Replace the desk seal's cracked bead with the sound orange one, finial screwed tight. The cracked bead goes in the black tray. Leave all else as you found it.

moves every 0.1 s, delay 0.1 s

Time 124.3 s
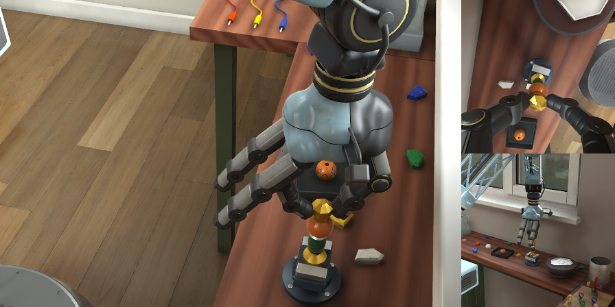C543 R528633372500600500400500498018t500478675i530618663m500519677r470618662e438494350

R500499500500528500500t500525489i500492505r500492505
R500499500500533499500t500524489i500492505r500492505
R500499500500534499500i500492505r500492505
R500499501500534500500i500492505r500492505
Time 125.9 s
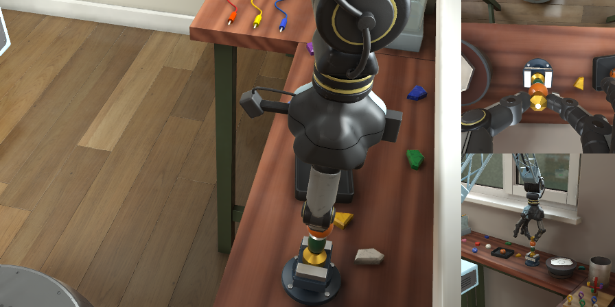C543 R528633372500600500533500594017t500479675i530594676m500519677r470594676e442486374

R501499500500530500500
R501499500500518500500t500522490m500465482
hold
hold
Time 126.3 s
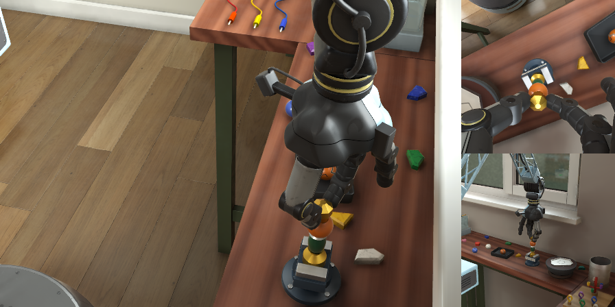C543 R528633373500600500568500573017t500478675i530594676m500519677r470594676e443485379

Rt500516494m500475489
R500499500499499500500t500505499m500492498
R500499499499498500500t500499500m500501500
R500499499500494500500
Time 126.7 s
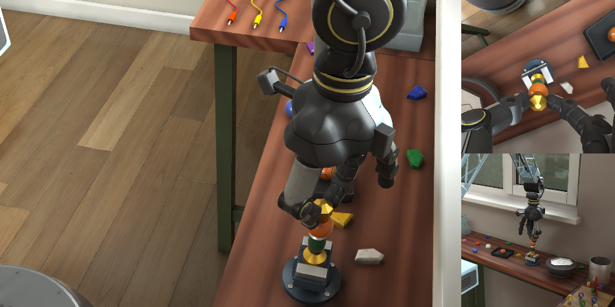C543 R528633373500600500568500573019t500477676i530594676m500520678r470594676e443485380

R500500499500478500500t500499499
R500500500500461500500m500500499
R500500500500454500500t500497499m500502499
R500500500500453500500t500496500m500503500
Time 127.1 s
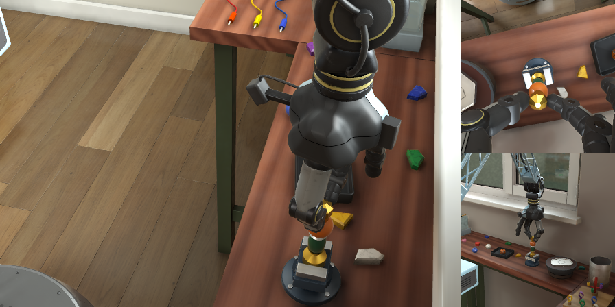C543 R528632372500600500542500591023t500475675i530594676m500522678r470594676e442485376

R500500500500453500500m500503500
R500500500500453500500t500498500i500507497r500507497
R500500500500453500500i500516491r500516491
R500500500500453500500t500499500i500517491m500501500r500517491
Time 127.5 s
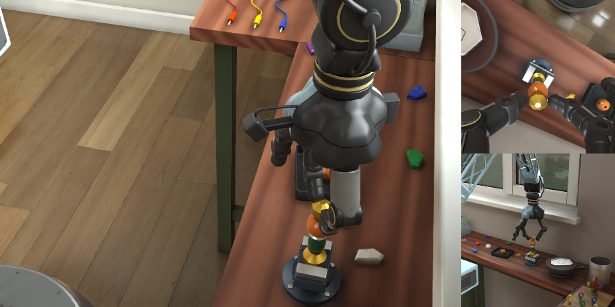C543 R528632372500600500471500596029t500472675i530595676m500525678r470595676e440487367

R500500500500453500500t500499501i500516490r500516490
R500500499500453500500i500514491r500514490
R499500499500453500500i500512490r500512490
R499501500501453500500i500509493m500501500r500509493
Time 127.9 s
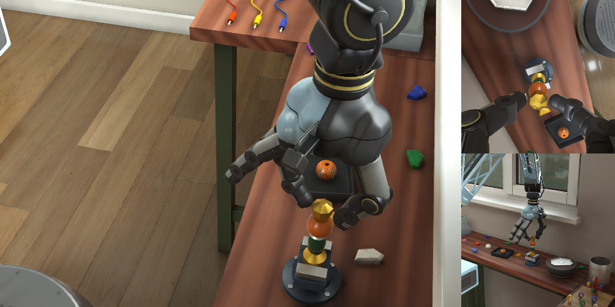C543 R528632372500600499415500553031t500471676i530615665m500526678r470615665e439490358

R500500500501454500500t500501500i500504496m500500501r500506495
R500500500500469500500t500505500m500496501r500503498
R500500501500488500500m500496500
Rt500505500m500494500e500503495
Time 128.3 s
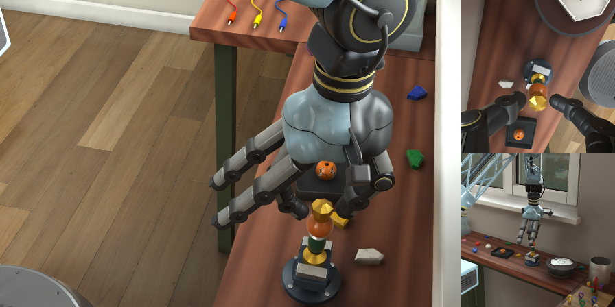C543 R528632372500600500400500493030t500472676i530621660m500526678r470624657e437494349

R500500500t500505500m500495500
Rt500503499i500504497m500495499r500499501
Rt500506498i500501499m500490497r500496503
Rt500510496i500497502m500484493r500493506
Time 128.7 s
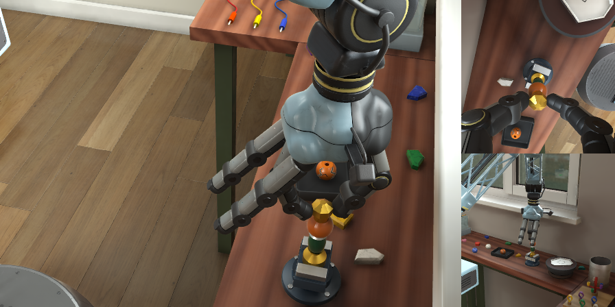C543 R528633373500600500400500491021t500476676i530621661m500521679r470625657e437495347

R500500499500501500500t500516494i500493506m500476489r500493506
R500499500500502500500t500520491i500492506m500469485r500492506
R500499500500513500500t500522491i500492506m500468484r500492506
R500499500500526500500i500492506m500467483r500492506
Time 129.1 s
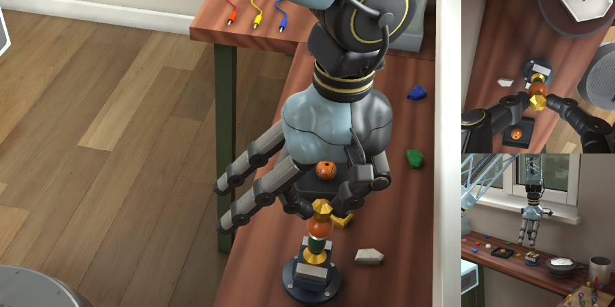C543 R528633373500600500400500493018t500478675i530617664m500519678r470617663e437495347

R500499500500534500500i500497502r500492505
R500499500500536500500r500492505
R500499500500535500500r500493504
R500499500499535500500i500499501r500492504
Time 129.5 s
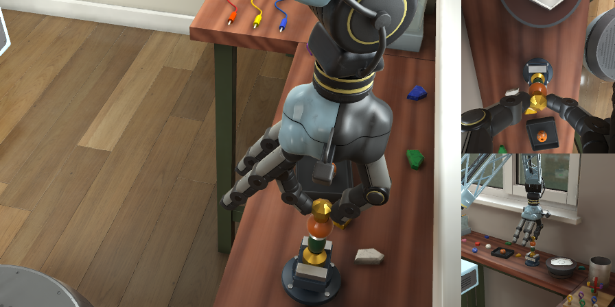C543 R528633372500600500407500538018t500478675i530608670m500519677r470607670e438492354

R500499500499535500500t500521491i500497502
R500499500500535500500r500494503
R500499500500536500500i500499500r500494503
R500499500500535500500
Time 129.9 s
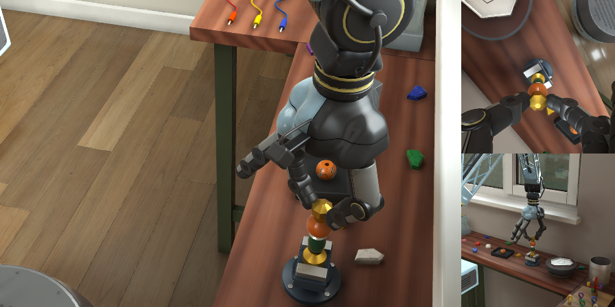C543 R528633372500600500439500579018t500478675i530606671m500519677r470600674e439489361

R500499500500528500500i500499500
R500500500500499500500i500496502
Ri500494503
hold
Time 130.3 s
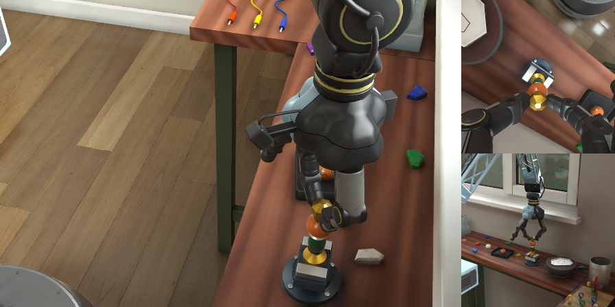C543 R528633372499600500463500593018t500478675i530605672m500519677r470595676e440488365

Ri500495502
Ri500495502
Rt500519492m500470486
Rt500509497i500501500m500486495
R500499500500500500500t500499500i500503499m500499500
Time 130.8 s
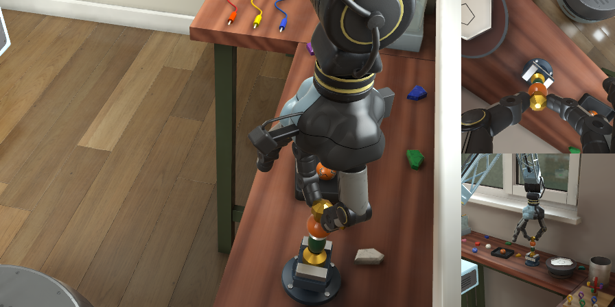C543 R528633372499600500460500592018t500478675i530598675m500520678r470595676e440488364

Rm500501500
R500500500t500499500
hold
Rt500499500m500501500
Rt500494500i500505497m500506500r500505497
Rt500489500i500515491m500511500r500517491
Rt500486500i500516490m500513500r500519489
Rt500490500i500516489r500519488
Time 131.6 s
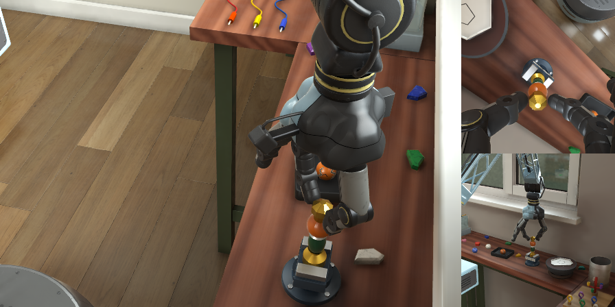C543 R528633373499600500460500592031t500472676i530604672m500526678r470600674e440488364

Ri500512490r500513490
Rt500498500i500509493r500511491
Ri500506495
hold
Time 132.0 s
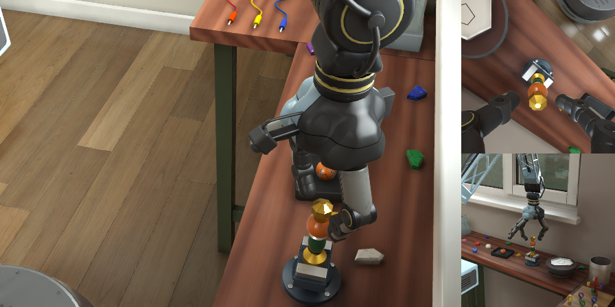C543 R528633373499600500460500592050t500462676i530621660m500535678r470620661e440488364

Rr500502498
Ri500503498
Ri500504496
R500499500t500499500i500503497m500501500
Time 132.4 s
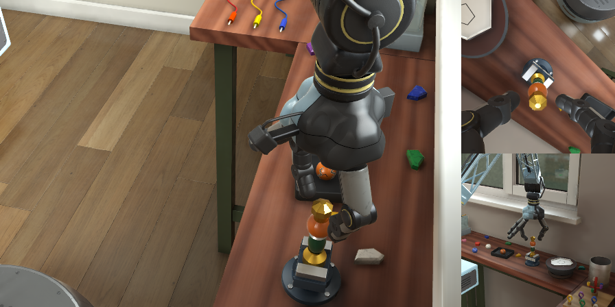C543 R528633372499600500460500592050t500462676i530622660m500536678r470624657e440488364

R500494500t500496500m500504500
R499486500t500495500m500505500
R497476501
R494468502500500499500
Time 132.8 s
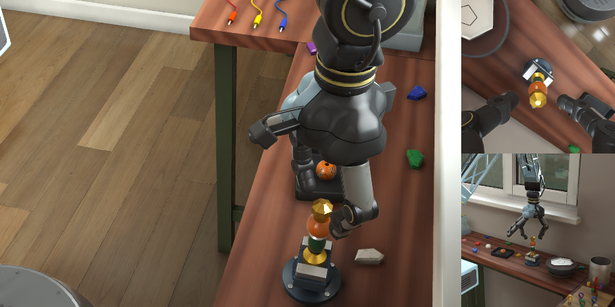C543 R528630372500600500460500592055t500460676i530625657m500538678r470624657e439487365

R487468503498500493500e465476508
R480475503496500484500e451470510
R477481504496500481500e448469517
R478484505496500482500e454473525
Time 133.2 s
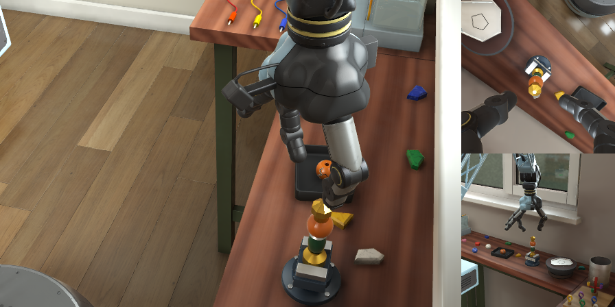C543 R522616373515599496461510591059t500458676i530625657m500540678r470624657e418474371

R483489505497500487500e466480525
R487493504499500491500
R493496501500500495500
hold
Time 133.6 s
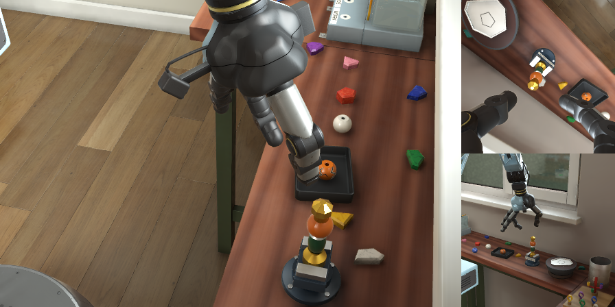C543 R516612375532594493463519591059t500458676i530625657m500540678r470624657e408468378

R500500500
hold
hold
R500500500
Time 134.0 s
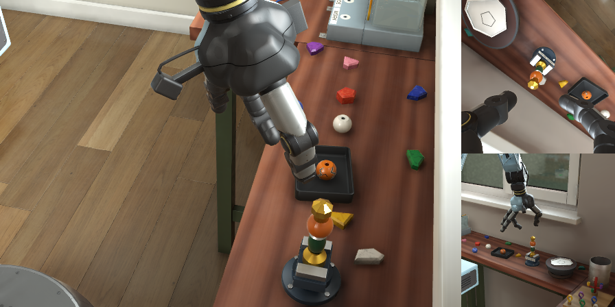C543 R515611375534594493463520591059t500458676i530625657m500540678r470624657e407467379

hold
hold
hold
hold
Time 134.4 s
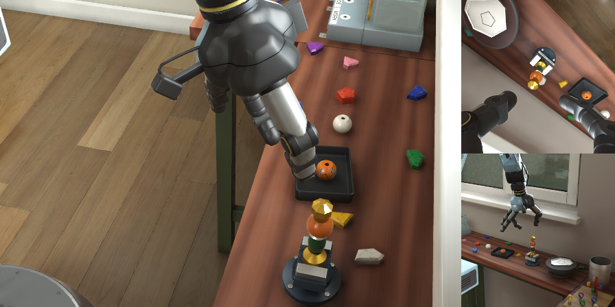C543 R515611375534594493463520591059t500458676i530625657m500540678r470624657e407467379

hold
hold
hold
hold
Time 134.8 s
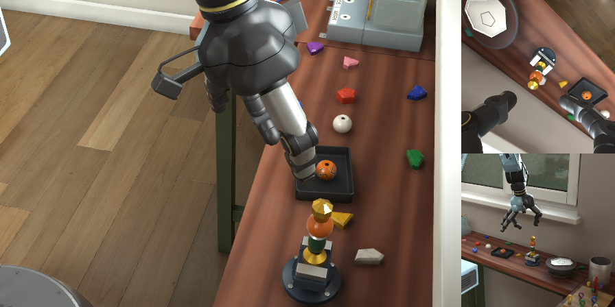C543 R515611375534594493463520591059t500458676i530625657m500540678r470624657e407467379

done
